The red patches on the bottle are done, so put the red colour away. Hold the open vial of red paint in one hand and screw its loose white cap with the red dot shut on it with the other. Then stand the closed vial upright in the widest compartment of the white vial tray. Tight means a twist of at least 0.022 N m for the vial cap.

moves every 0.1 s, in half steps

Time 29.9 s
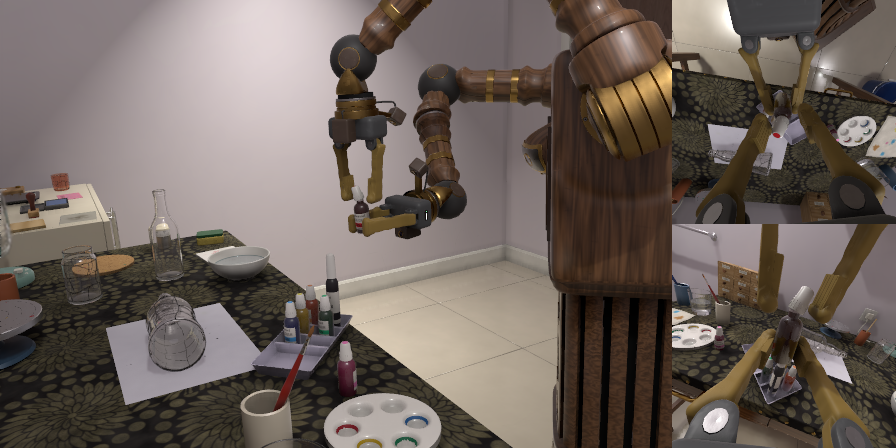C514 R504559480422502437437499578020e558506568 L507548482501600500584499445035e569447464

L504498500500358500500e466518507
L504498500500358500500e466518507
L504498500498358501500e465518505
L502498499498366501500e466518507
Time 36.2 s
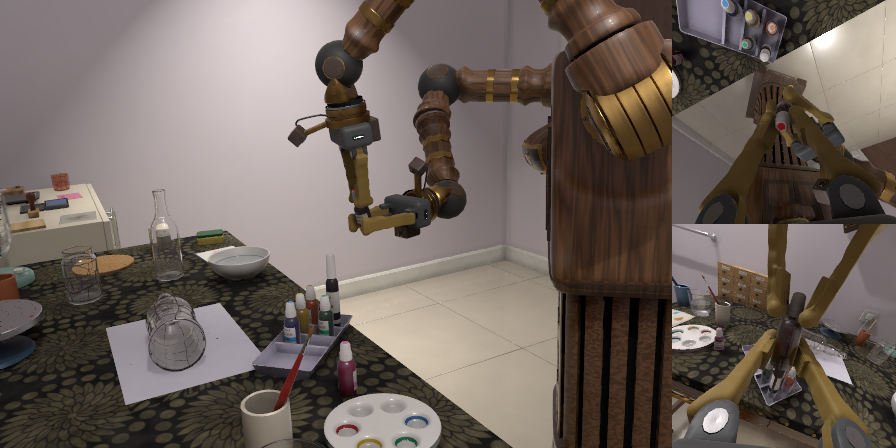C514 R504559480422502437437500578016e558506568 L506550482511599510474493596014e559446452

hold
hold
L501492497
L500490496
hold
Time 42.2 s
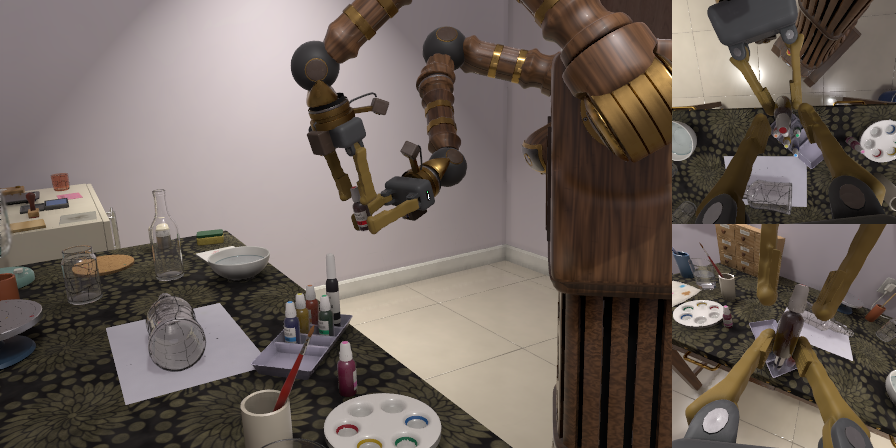C514 R507559482426530440437501578023e561488565 L505548481525595518569496428036e558451462

L503498501465364474500e469522503
L504500500465366474500e468522501
L503498498465366474500e469522503
L503498498465364474500e468522505
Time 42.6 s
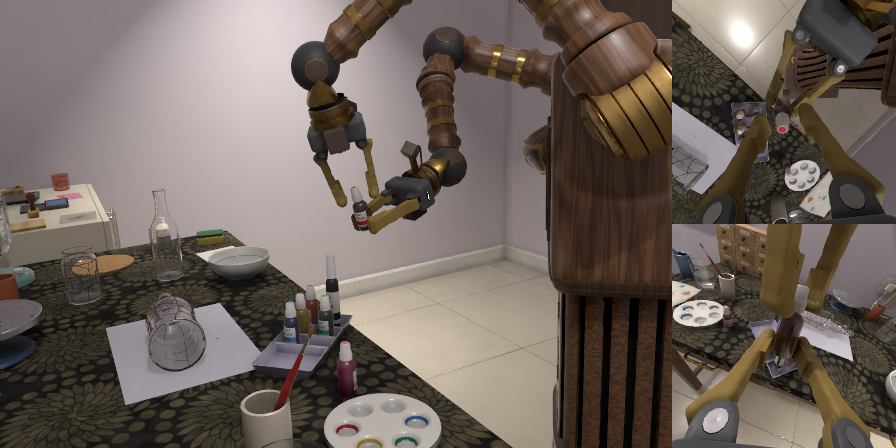C514 R507559482426530440437501578023e561488565 L505548481524595518597475503036e558451462

R503498498 L504498500465364474500e468522505
L504498500465364474500e468522505
L504498500465364474500e472526512
L503498501472384477500e470524509
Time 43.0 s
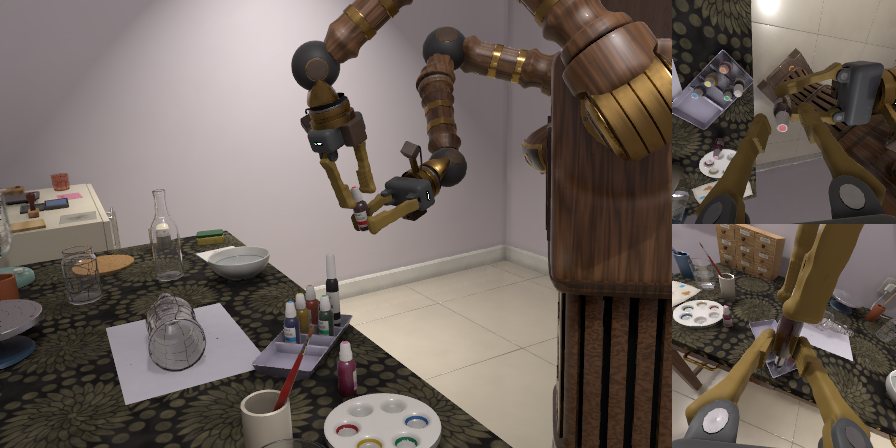C514 R507559482426530440437501578023e561488565 L505548481524595518557471577036e559451462

L503498501482428485500
hold
L503498498
hold
hold
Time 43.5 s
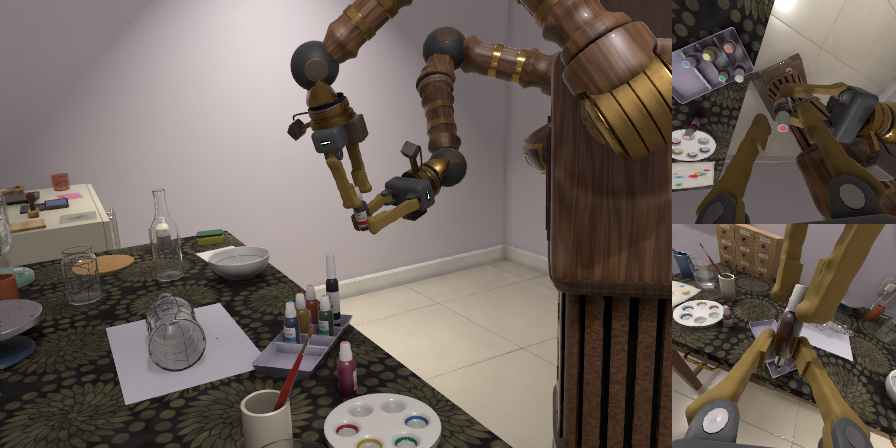C514 R507559482426530440437501578023e561488565 L505548481525595518538473589036e559452463

L503498498500500500473
hold
hold
hold
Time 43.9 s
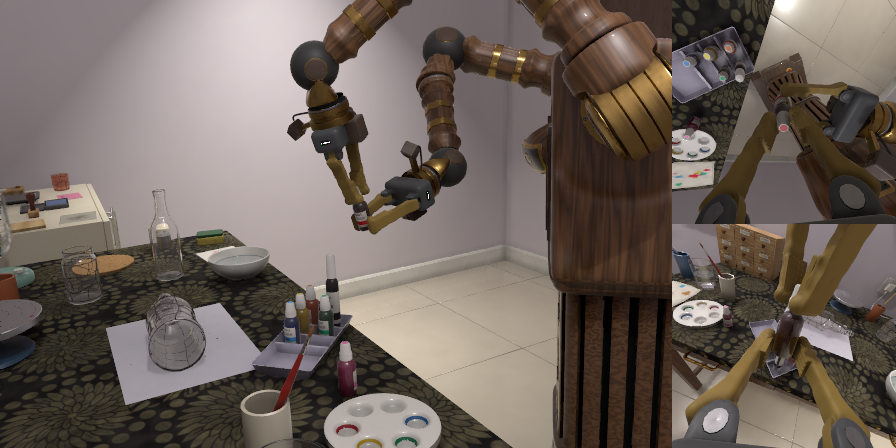C514 R507559482426530440437501578023e561488565 L505548481525595518538473589015e559452463

hold
hold
L504498500505520504494
L504498500516560511504e458510470
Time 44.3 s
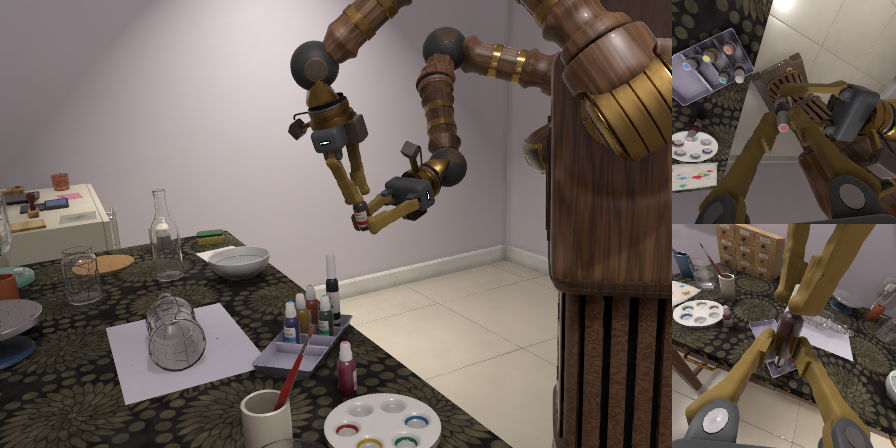C514 R507559482426530440437501578023e561488565 L505548481525595518544473586014e559452463

L504498500526598519500
R502498496 L504498500532620522500e446506442
L504498500534626524500e452512459
L503498501534628524500e460518480
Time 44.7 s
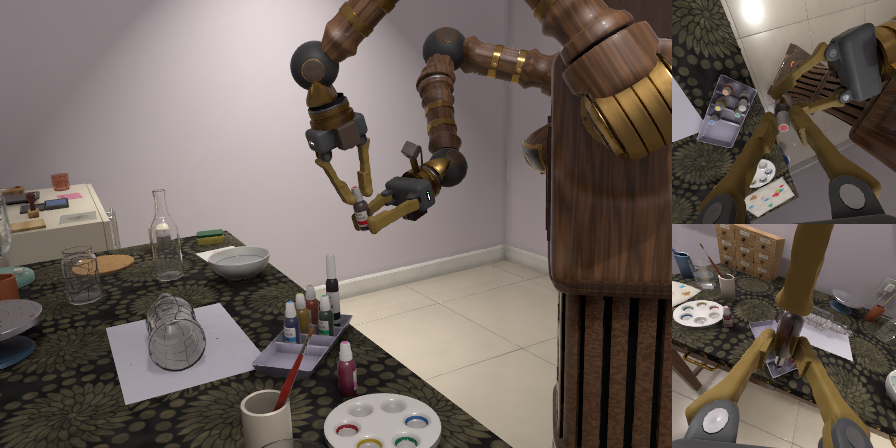C514 R507559482426529440437501578023e561488565 L505548481525595518591471531014e555449454

L503498501535628526500e468522501
L504498500534628524500e471524511
L506498501534628524500e473524510
L506498501534628524500e471522506
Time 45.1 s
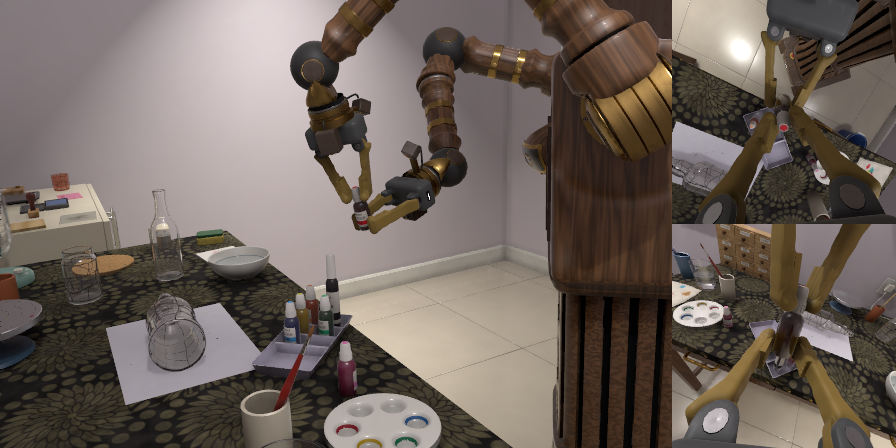C514 R507559482426529439437501578023e561488565 L505548481524595518587487453014e555449453

R502498496502500499500 L506498501534628524500e471522506
L504496500534628524500e470522509
L506498499534628524500e471524511
L507498500534628524500e472524512
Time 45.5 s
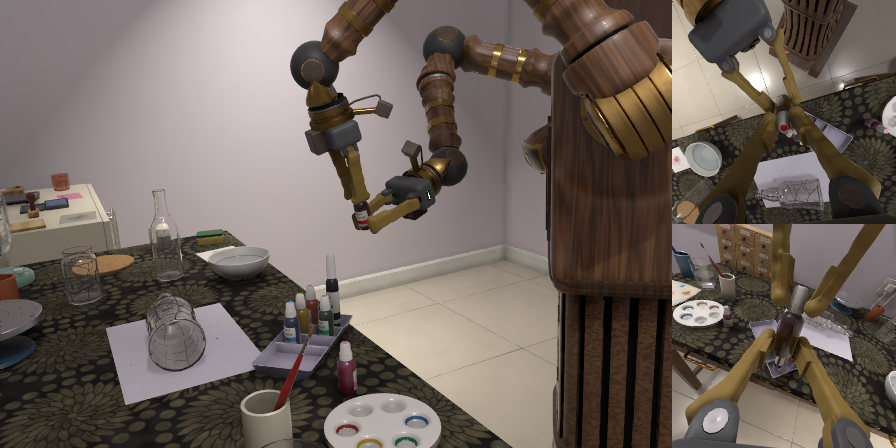C514 R507559482426530440437501578023e561488565 L505548481524595518538508408014e555449452

L507498500534628524500e472524512
L506498501534628524500e470522504
L504498500534628524500e469522503
L504498500534628524500e468522505
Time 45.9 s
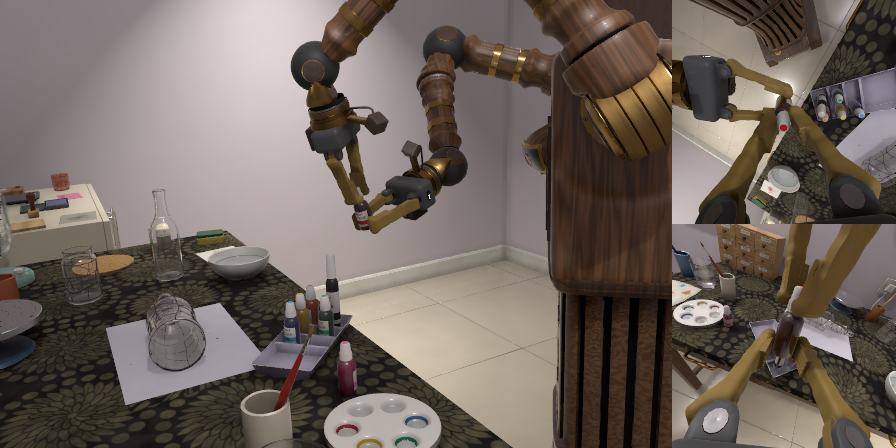C514 R507559482426530440437501578023e561488565 L505548481524595518453528416014e555449452

L506498499534628524500e471524511
R502500499 L506496499534628524500e472524512
L506498499534628524500e472524512
L503496498534628524500e470522504
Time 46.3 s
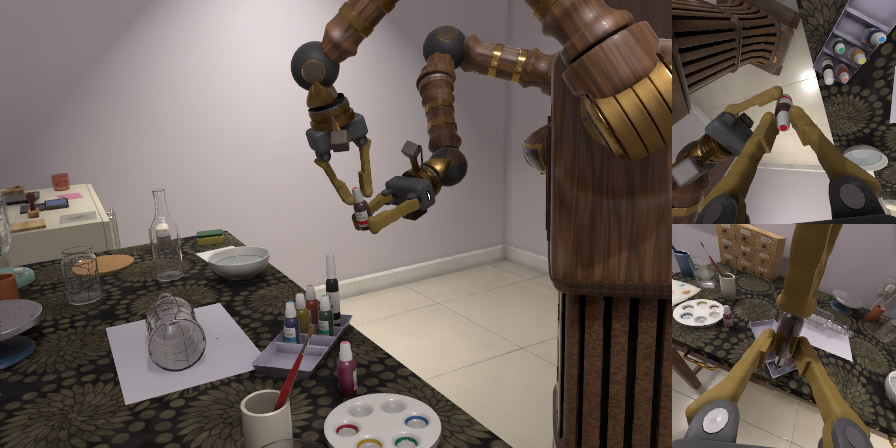C514 R507559482426530440437500578023e561488565 L505548481524595519406528480014e555449453

L503498498530616522500e470522504
L503496498522590517500
L504496500517564513500e470522504
L504496500513548510500e473522510
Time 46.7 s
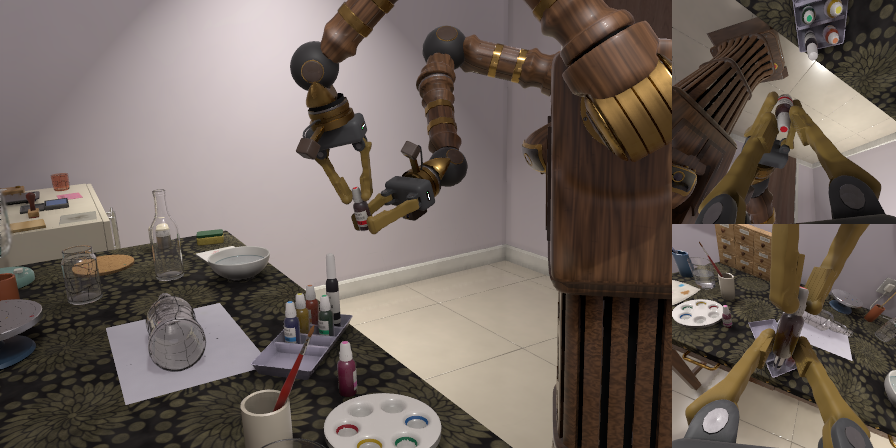C514 R507559482426530440437501578023e561488565 L505548481525595518406518530015e554449452

L504496500512544509500
L504498500510542508500e471524511
L503498498510542508500e472524512
L503498498510542508500e473524514
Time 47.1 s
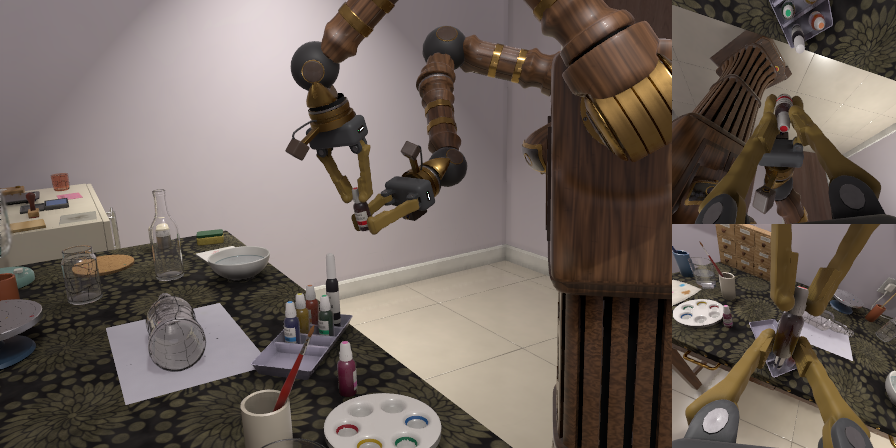C514 R507559482426530440437501578023e561488565 L505548481524595518419510557015e554449452

L503496498511542507500e470524509
L504496500511544507500e471524511
L503498498512544509500
L504498500511544510500e471522502
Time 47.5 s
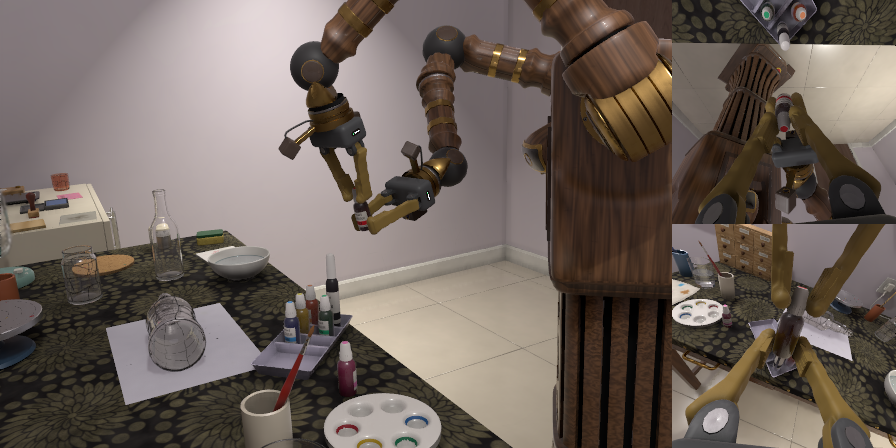C514 R507559482426530440437501578023e561488565 L505548481525595518436502577015e554449452

L503498498510536508500
hold
L503496498503510501500
hold
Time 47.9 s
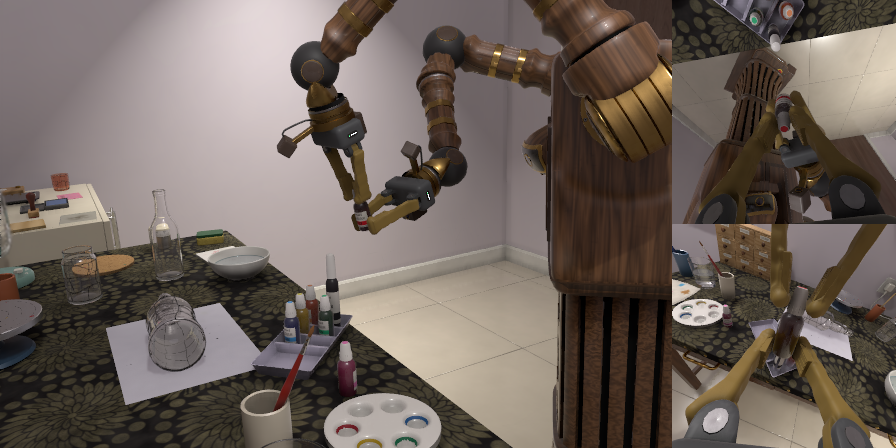C514 R507559482426530440437501578023e561488565 L505548481524595518446498584015e554449451

hold
hold
L504498500500500500520
hold
hold
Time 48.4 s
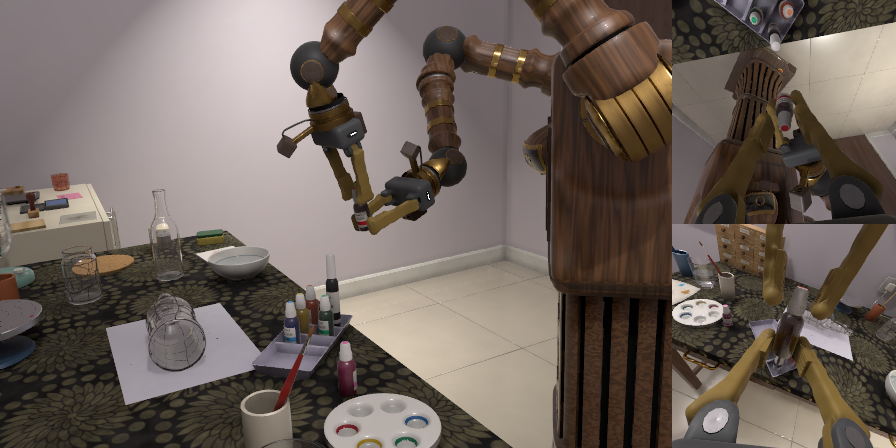C514 R507560482426530440437501578023e561488565 L505548481525595518446498584027e554449451

hold
L503498498
hold
L503498498496482498500
L503498498487442490500
L504498500475406482500
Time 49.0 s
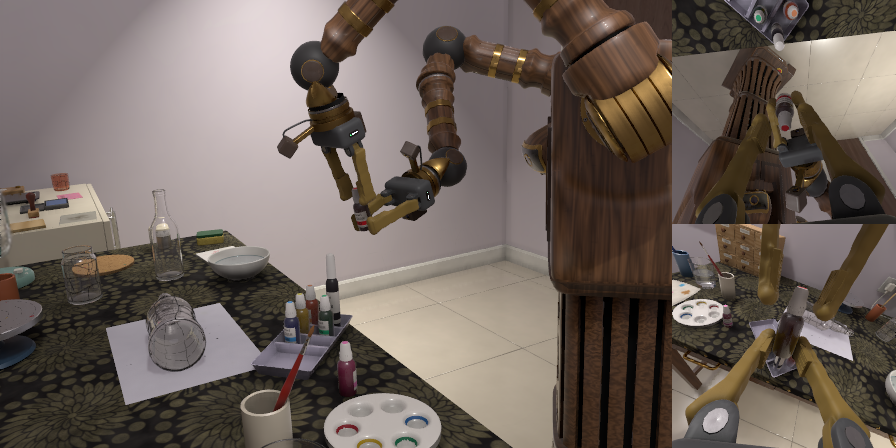C514 R506560482426530440437501578023e561488565 L505548481525595519437501578035e555449452

L503498501470384478500
L503498501469378477500e487536555
L503498501469376477500e480532536
L504498500469376477500e472526515
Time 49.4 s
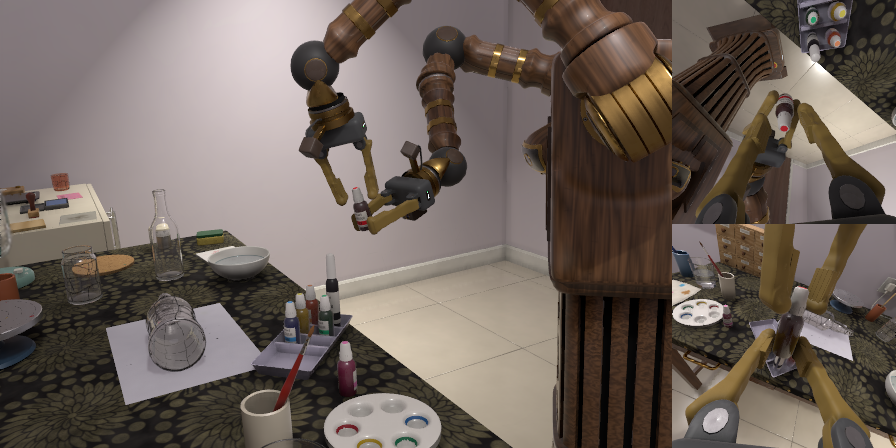C514 R507559482426530440437501578023e561488565 L505548481525595519405520525035e558451461

L504498500468378475500e470524509
L504498500469378477500e470522504
L503498498469378477500e469522507
L503498498468376478500e469522503
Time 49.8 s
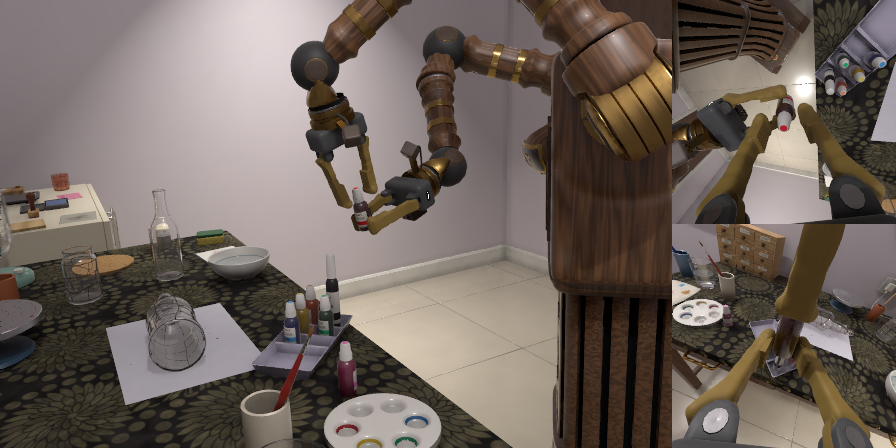C514 R507559482426530440437501578023e561488565 L505548481525595519424531443035e558451462

L503498498466376476500e470522504
L504498500473394479500e468522501
L503498501483434487500
hold
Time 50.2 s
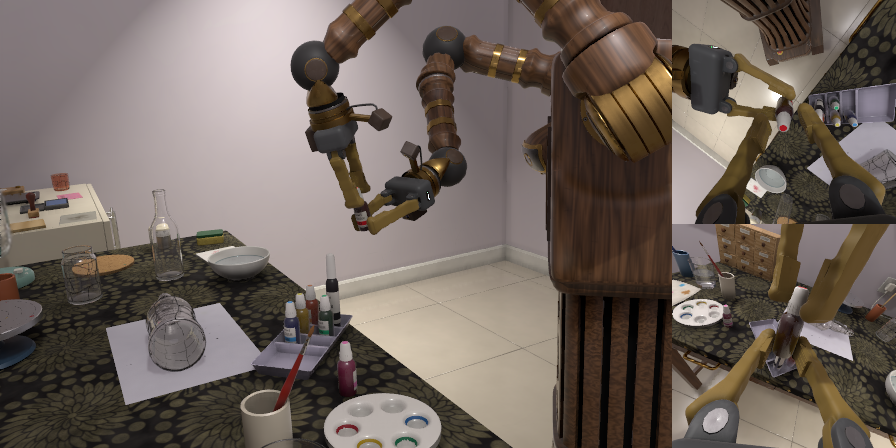C514 R507559482426530440437501578023e561488565 L505548481525595518478524405035e558451462

hold
hold
hold
L503498498501500502474
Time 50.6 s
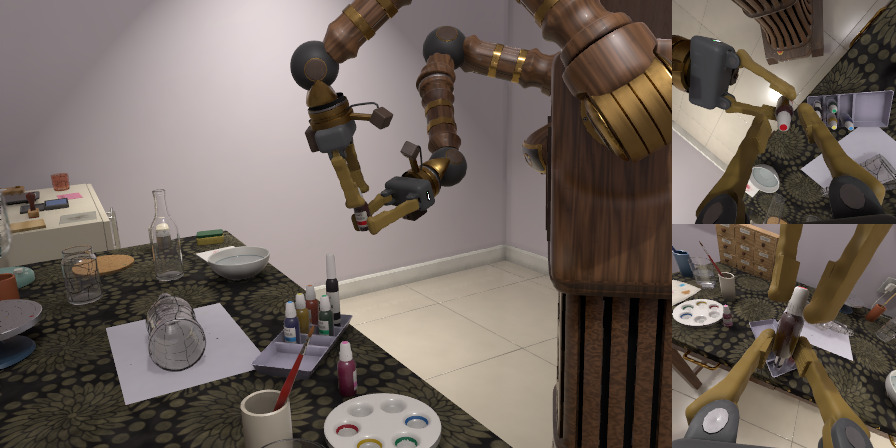C514 R507559482426530440437501578023e561488565 L505548481525595518481523405035e558452462

hold
hold
hold
L504498500
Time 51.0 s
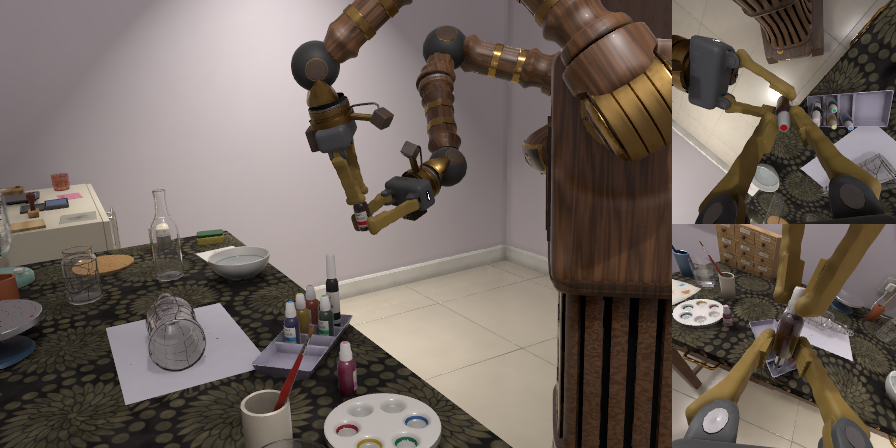C514 R507559482426530440437501578023e561488565 L505548481524595518481523405015e558451462

L504498500500500500493
hold
hold
L503498498511538507500
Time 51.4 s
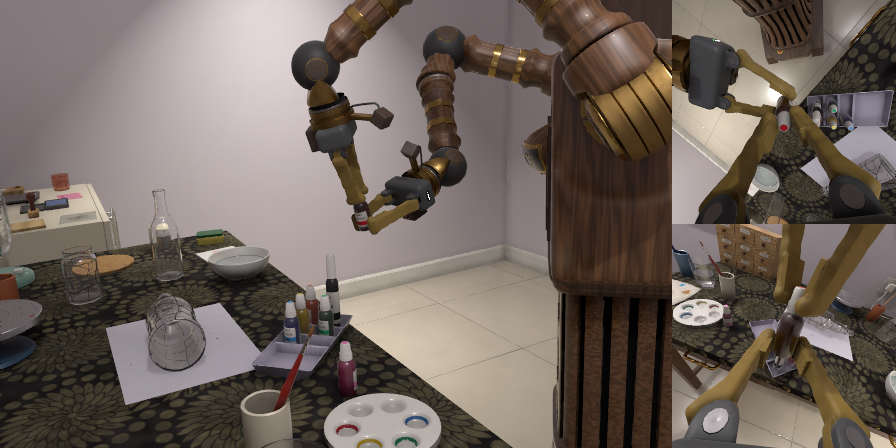C514 R507559482426530440437501578023e561488565 L505548481524595518480523405015e559451462

L503498498520578514500e451510462
L503498498529606520500
L503498498530612522500e450512458
L503498501530614522504e458516474
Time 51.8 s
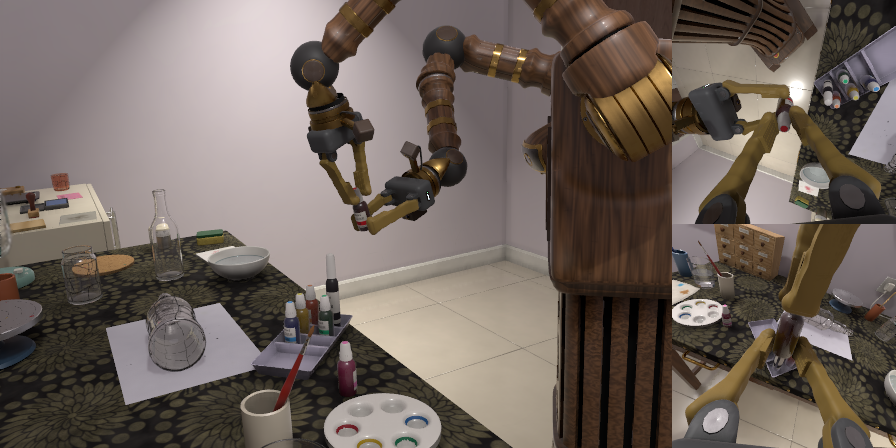C514 R506560482426530440438501578023e561488565 L505548481525595518428531438015e555449454

L504498500528612523500e465520493
L503498501525590518500e468522505
L504498500517564513500e473524514
L504498500512546509500
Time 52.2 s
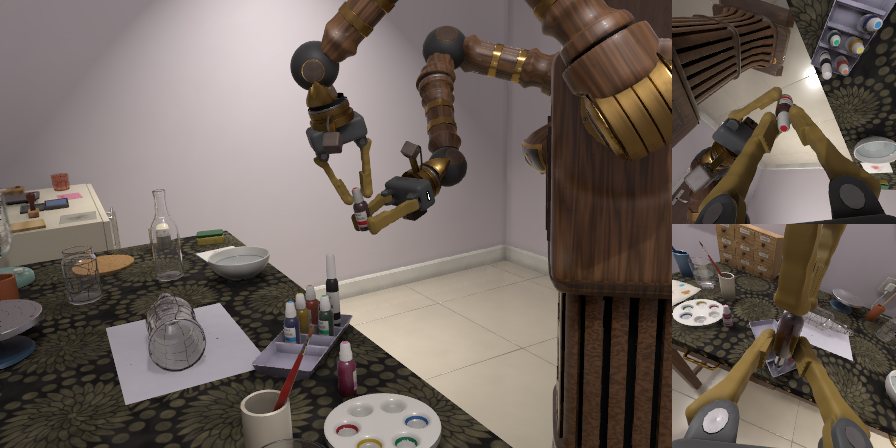C514 R507559482426530440437501578023e561488565 L505548481524595518405527486015e555449453

L504498500510540508500
L504498500511538507500e467524504
L503498498511542507500e471524511
L504498500516564511500e473524517
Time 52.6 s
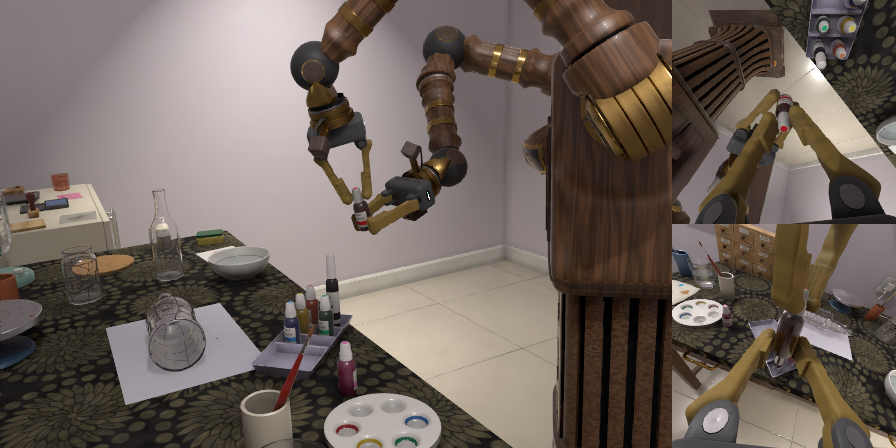C514 R507559482426530440437501578023e561488565 L505548481524595519403523512015e555449452

L504498500522584517500e471524511
L504498500521582515500e471524511
L503498498517564513500
L504498500511546510500e471524511
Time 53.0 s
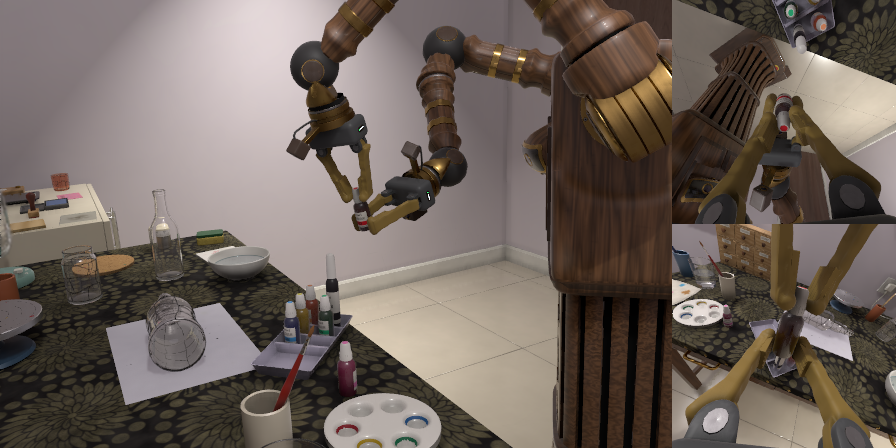C514 R507559482426530440437501578023e561488565 L505548481525595519417511555015e555449452

L504498500510540508500e473524514
L504498500509538506500
L504498500511542507500e467522504
L503498498517564513500e467522499
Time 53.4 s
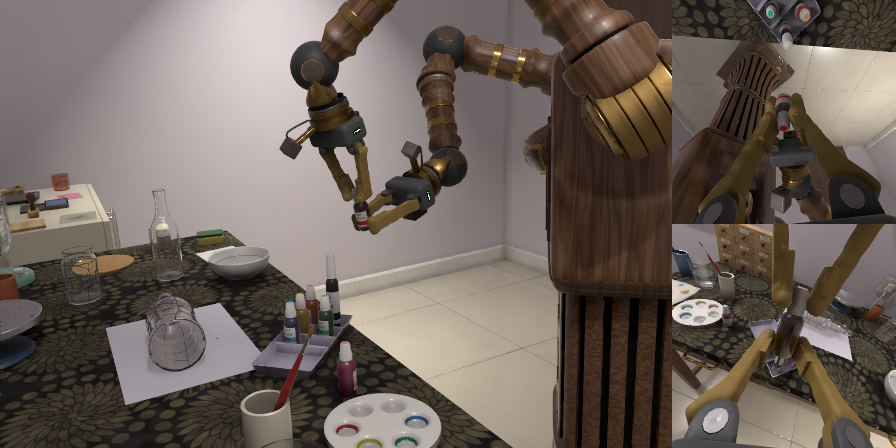C514 R507559482426530440437501578023e561488565 L505548481525595518430505571015e555449452

L503498498522582517500
L504498500517568513500
L503498498510538508500
hold
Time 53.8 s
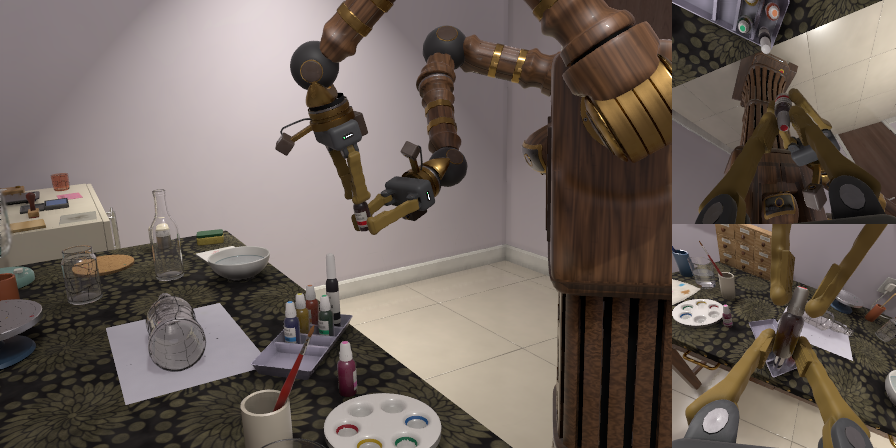C514 R507560482426530440437501578023e561488565 L505548481525595518462492592015e553449449

hold
L504498500500500500500
R503496498498500501527
hold
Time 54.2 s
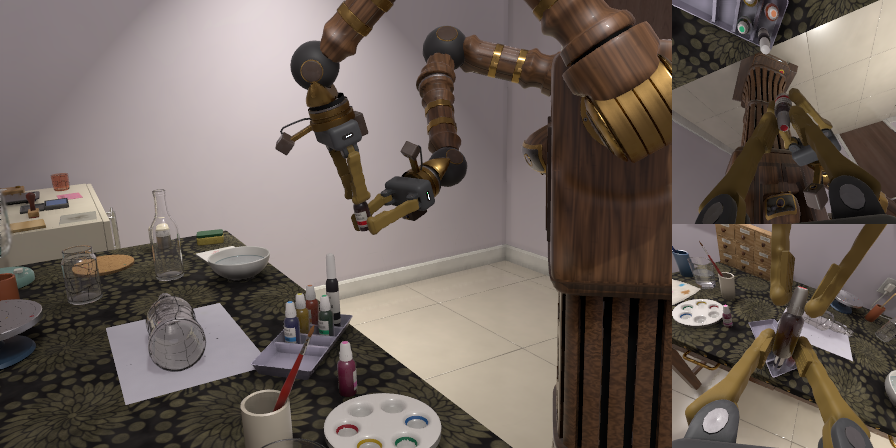C514 R507559482426530440437501578023e561488565 L505548481524595518463492592015e553449449

hold
L503498498
R506498499
R516494507
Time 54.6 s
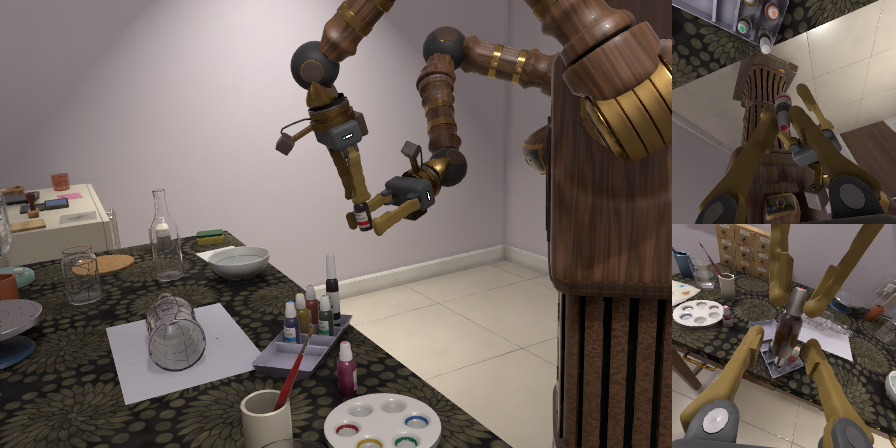C514 R507559482426530440437501578050e561488565 L505548481525595518463492592015e553449449

R529488520
R551476537502500499500 L496498490498500501500
R567468552504500495500 L487498480498500504500
R572462552510498487500e553420529 L469496458495500508500
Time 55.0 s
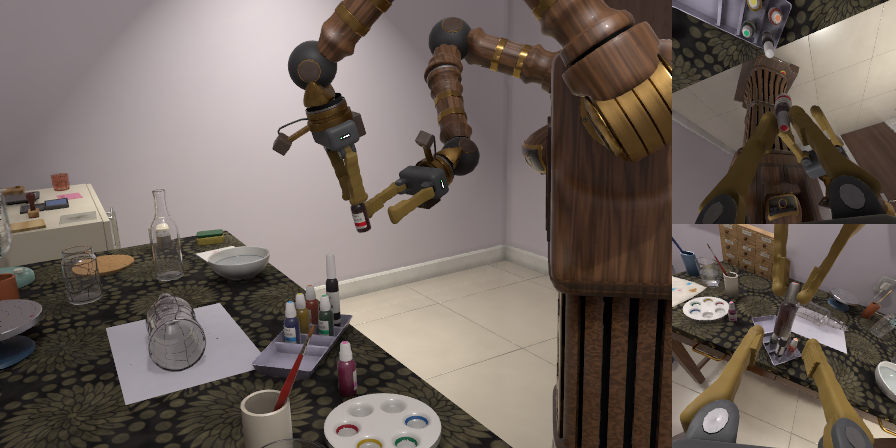C514 R515556489427532440437501578050e565483570 L504548479524596517463492593015e553449449

R562462544517498478500e563380485 L454496437493500511500e463528509
R546462528523498472500e570356431 L438496418490500513500e460532515
R534468521528500469500e575364412 L430496409486502516500
R526470519528502469500e575392419 L428498406486502516500
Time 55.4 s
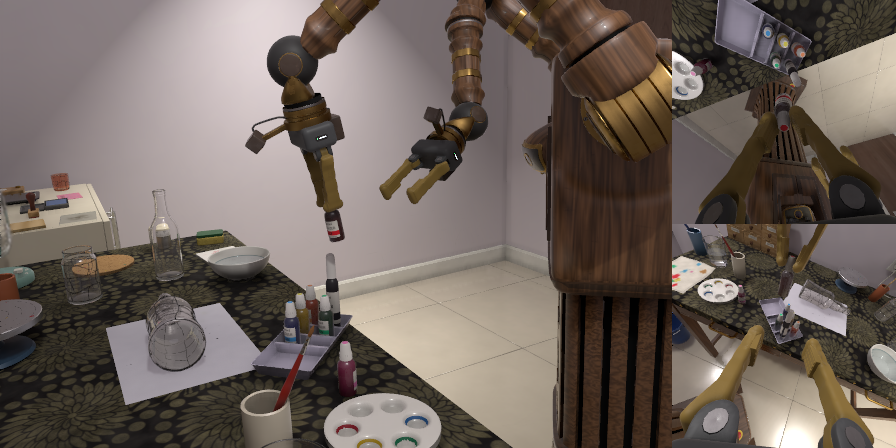C514 R523550495434551445436501577050e578459561 L492547465516598511464495593015e551450449

R522472517526502470500e569424444 L427502404487502517500e445542499
R519476512521502473500e548454468 L429516407487500517500e441550503
R514480508516500481500e528478488 L433534414487500517500e435558505
R509488504e506496501 L445562430488500515500
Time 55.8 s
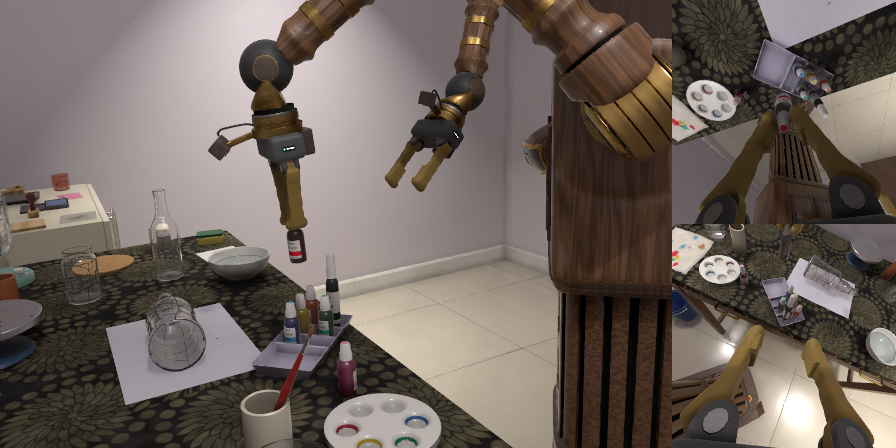C514 R526546497442566452437501578050e591446551 L480551450507600504465498593015e545454447

R507494500504500495500e488510512 L460586447
Re480516517 L481606469494500506500
L493612485
L502608496
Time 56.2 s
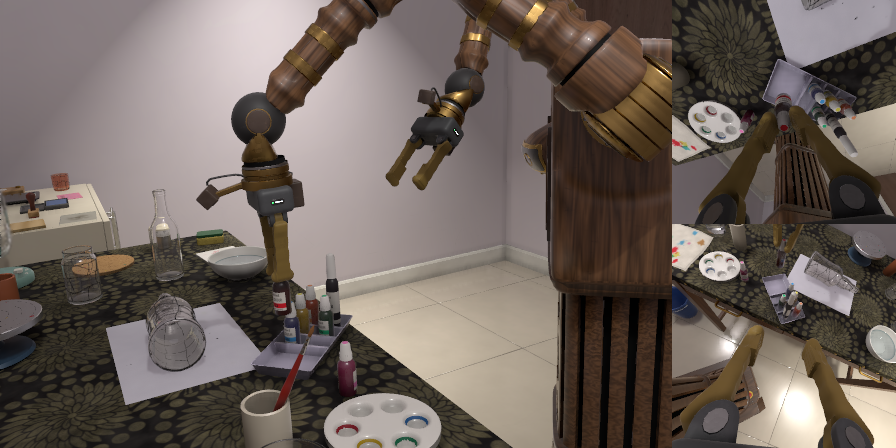C514 R526546498443568453437501578050e593445550 L475569445504600501465501594015e536463446

L504594500
L504570500
L504546500
L504522500
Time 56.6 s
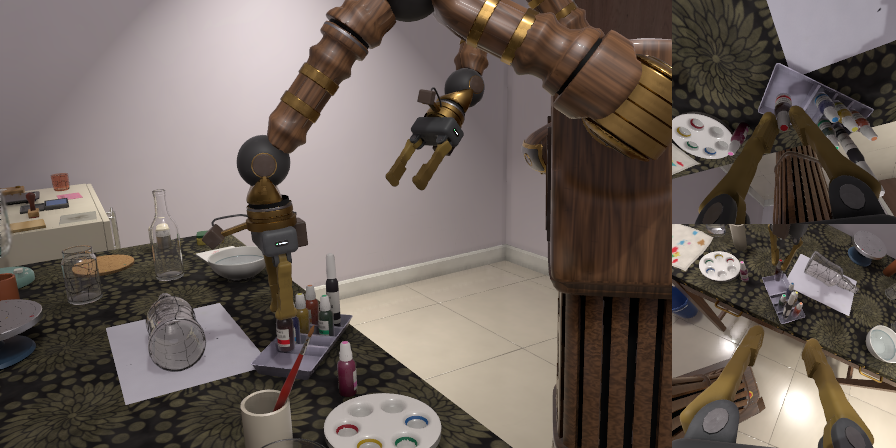C514 R526546498443568453437501578050e593445550 L476581445504600501465500594015e530470447

L504508500
hold
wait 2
L503500498
L502504499
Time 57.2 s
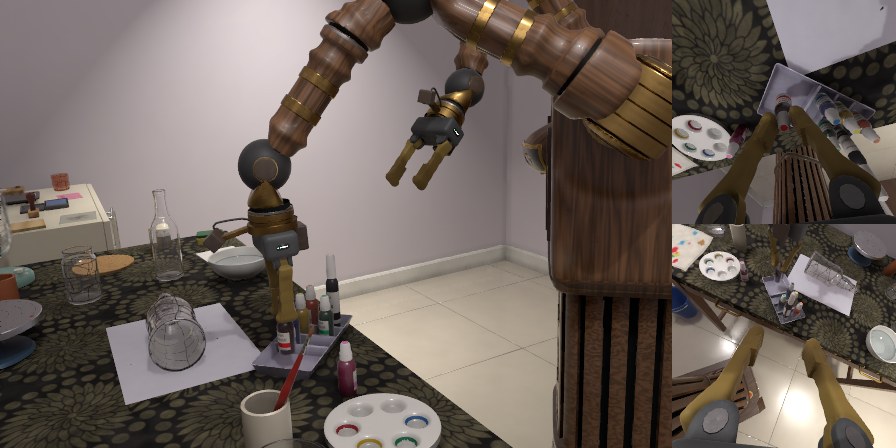C514 R526546498443568453437501578050e592445550 L476582445504600501465500594015e530471447

L502510499
L502512499
L503512498
L504512500
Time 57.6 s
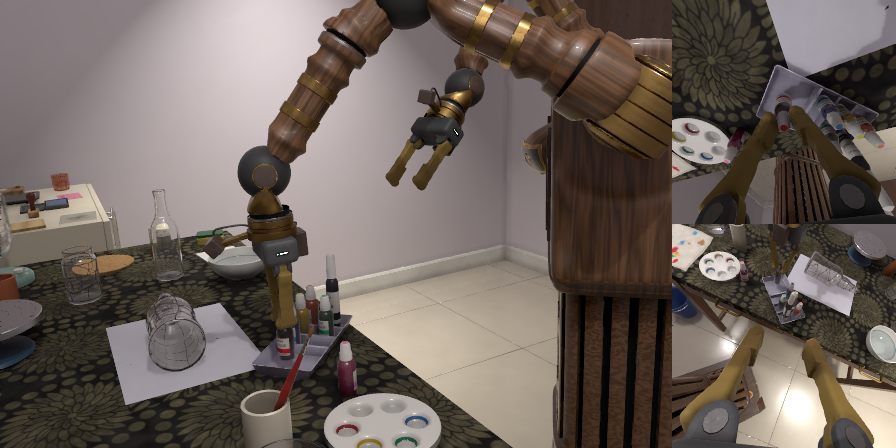C514 R526546498443568453437501578050e592445550 L475585445504600501465500594015e529473447

L504512500
L504512500
L503510498
L503508498
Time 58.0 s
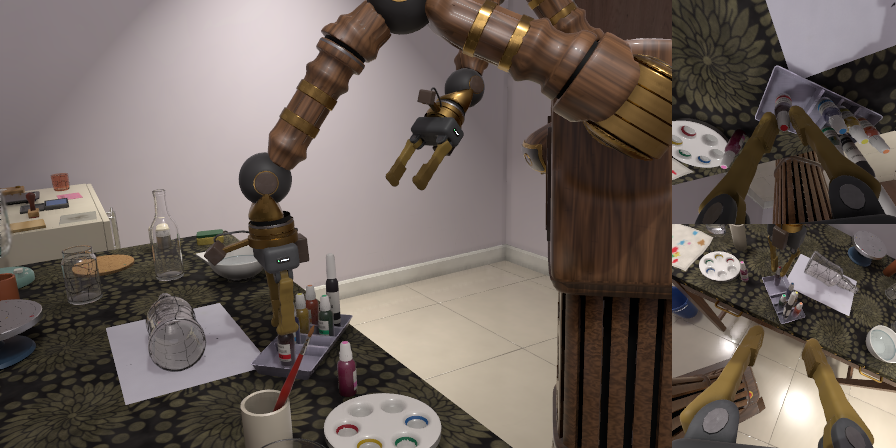C514 R526546498443568453437501578050e592445550 L475587445504600501465500594015e528474447

L503508498
L504506500
L504504500
L504502500
L504504500
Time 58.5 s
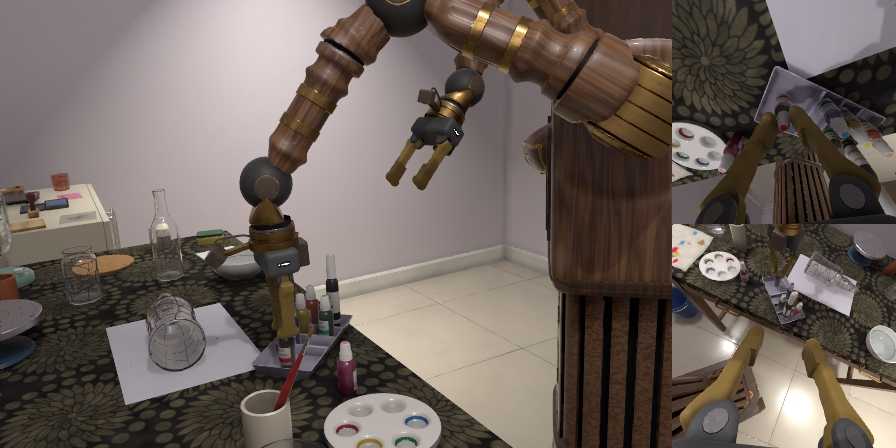C514 R526546498443568453437501578050e592445550 L475588445503600501465500594015e527475447

R503500501 L504498500
hold
hold
hold
hold
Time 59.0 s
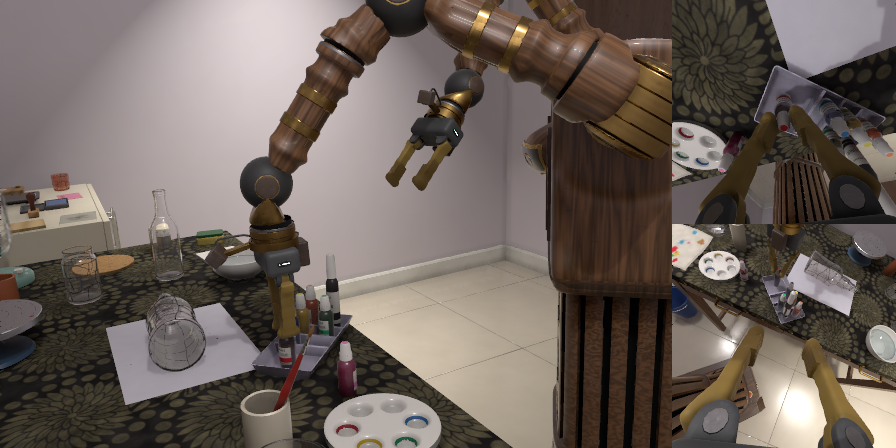C514 R526546498443568453437501578050e592445550 L476588445504600501465500594015e527475447

hold
L503498498500500500525
hold
hold
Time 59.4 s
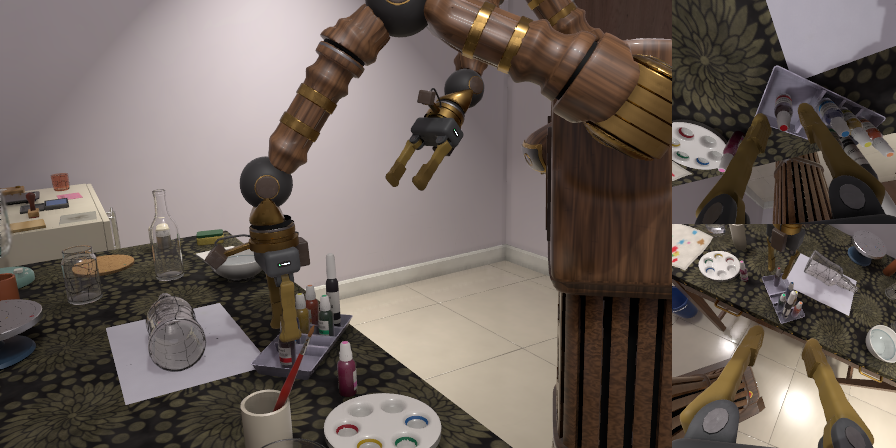C514 R526546498443568453437501578050e592445550 L476588445504600501465500594040e527475447

L502498499
hold
L502490499
L503476498
L503450498
